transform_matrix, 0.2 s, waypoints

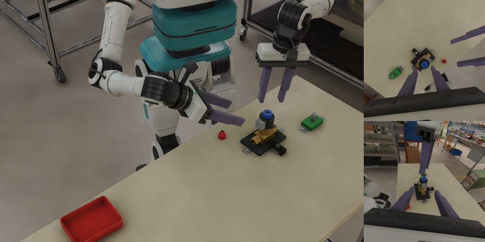R 540 -102 154, 3 84 -54, 100 -2 2, 70. L 531 24 163, -2 -8 -100, -26 -96 8, 46. Base. Camera 1388 -600 1004, -69 28 -67, 38 93 0
right matrix: -0.004 1.000 0.026 0.540 0.544 -0.020 0.839 -0.102 0.839 0.018 -0.543 0.154; gripper: 0.070
left matrix: 0.964 -0.263 -0.024 0.531 -0.264 -0.961 -0.077 0.024 -0.003 0.081 -0.997 0.163; gripper: 0.046
base: 0.000 0.000 0.000

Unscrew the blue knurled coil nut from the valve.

right matrix: -0.037 0.998 -0.045 0.542 0.557 0.058 0.828 -0.081 0.829 0.006 -0.559 0.155
left matrix: 0.844 -0.536 -0.002 0.534 -0.536 -0.844 -0.018 0.020 0.008 0.016 -1.000 0.161; gripper: 0.044
